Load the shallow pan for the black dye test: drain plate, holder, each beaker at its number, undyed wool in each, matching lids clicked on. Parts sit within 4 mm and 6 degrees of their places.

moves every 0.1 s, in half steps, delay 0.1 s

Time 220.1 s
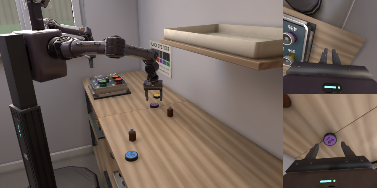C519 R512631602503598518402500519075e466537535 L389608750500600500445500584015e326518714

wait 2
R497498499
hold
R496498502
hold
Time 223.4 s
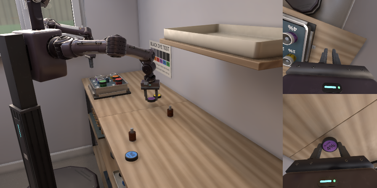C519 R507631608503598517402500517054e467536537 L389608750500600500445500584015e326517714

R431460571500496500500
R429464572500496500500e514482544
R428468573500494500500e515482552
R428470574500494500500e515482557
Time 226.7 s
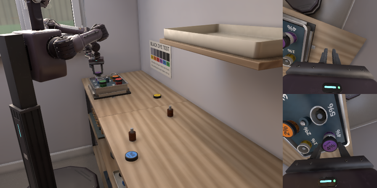C519 R409612713499599517400500493054e433528632 L388609751500600500445500584015e326518714

R501498493
hold
hold
hold
R500502496
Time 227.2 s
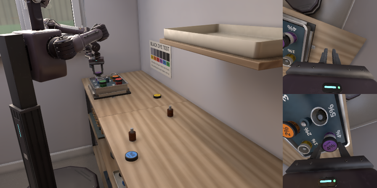C519 R409612712499599517400500493054e434528631 L388609751500600500445500584015e326518714

R499510494
R499522494
R500530496
R500530496
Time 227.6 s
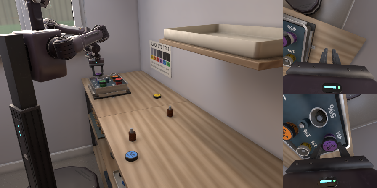C519 R409616712499599517400500493054e434529631 L388608751500600500445500584015e326518714

R500522496
R500518496
R500524496
R500524496
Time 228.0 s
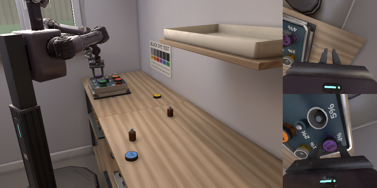C519 R409619712499598518400500493054e434531632 L388608750501600500445500584015e326517714

R500520496
R500502496
R500484496
R500478496
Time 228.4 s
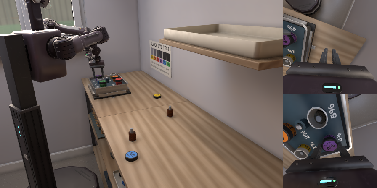C519 R409618712499599517400500493054e434532632 L388609751500600500445500584015e326518714

hold
hold
hold
hold
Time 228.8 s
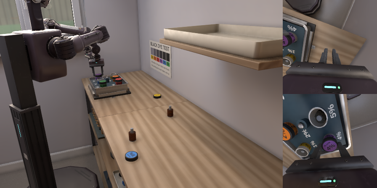C519 R409616712499598517400500493054e435530631 L388608751501600500445500584015e325517714

hold
R501508497
R501516497
R500512496
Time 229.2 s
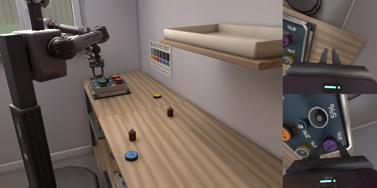C519 R409617712498599517400500493054e434531632 L388609751500600500445500584015e326517714

hold
hold
R501498497500500500521 L500498496500500500540
L500498496500500500540
L499498498501500502540
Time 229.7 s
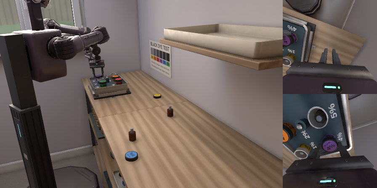C519 R409618712498599517400500493054e434532632 L388608751500600500445500584015e326517714

L499498498501500502540
L500498496500500500540
L500498496500500500536
L498498496
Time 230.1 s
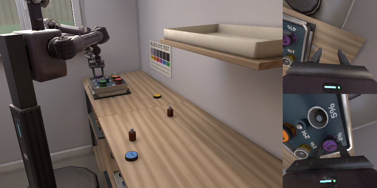C519 R409618712498599517400500493054e434532632 L388608751500600500445500584055e326517714

hold
hold
hold
R500496496 L505498496501500497500
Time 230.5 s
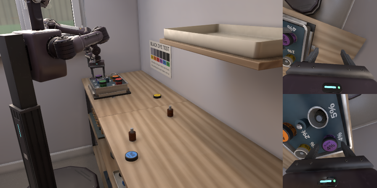C519 R409618712498599517400500493075e434532632 L388609751500600500445500584075e326517714

R500480496 L532502488504502494500
R501462493e496476500 L561504479507502490500
R513456475497500499500 L583506471508504488500
R525458453495500498500 L597508467509504487500
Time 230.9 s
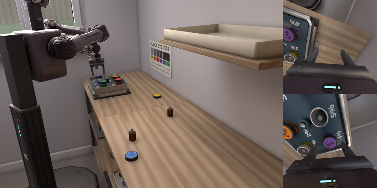C519 R409613711499599517400500493075e435529631 L398609748505600503446500584075e328518714

R539468427491500500500e544468462 L605508465510504484500
R551480409489500501500e554464449 L605506465510504484500
R554490401489500501500e557472441 L601506467510504484500
R553498399488500499500e548470441 L601506467510504482500
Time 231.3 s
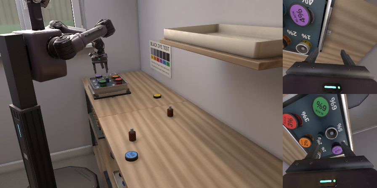C519 R419607695499599510400500493075e445521622 L421611741516598510449500586075e339521712

R553502399488500499500e542472439 L600508468510504482500
R551502404489500501500e542484439 L600506470510506482500
R544504418491500500500 L600506470510504482500
R534504439493500499500 L601506467508504483500
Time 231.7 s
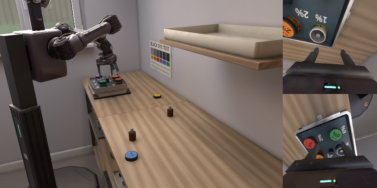C519 R431608674500600503400500493075e456515607 L444613735529594516452500588075e352526707

R517502466 L600508468508504483500
L594506470510504482500
L577504476509504485500e555528453
L555502481506502489500e544520458
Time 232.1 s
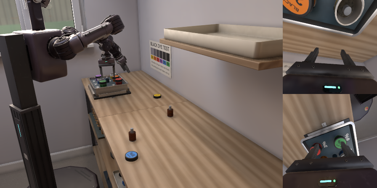C519 R434608667500600500400500493075e460515601 L466615728541589520455500589075e365533699

L528498489e527514472
Le513512485
L496498500
L496496500
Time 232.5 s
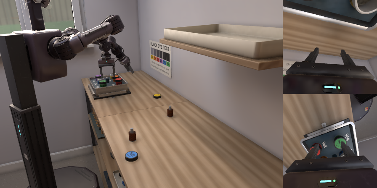C519 R434608667500600500400500493075e460515602 L473616726544587522455500589075e370535693

hold
hold
R498500501
R496500502
L495498498
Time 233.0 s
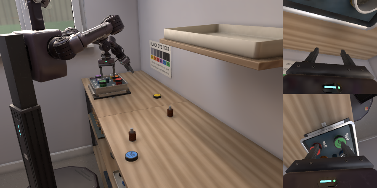C519 R434608668500600500400500493075e459515602 L472616726544587522455500589075e370534694

hold
hold
hold
B500501497
B500503488
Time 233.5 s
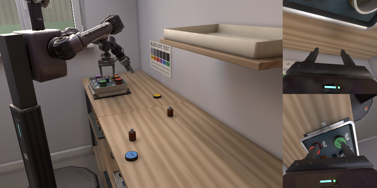C519 R434608668500600500400500493075e459515602 L472616726544587522455500589075e370534694

B501505476
B502508463
B503511452
B504514443
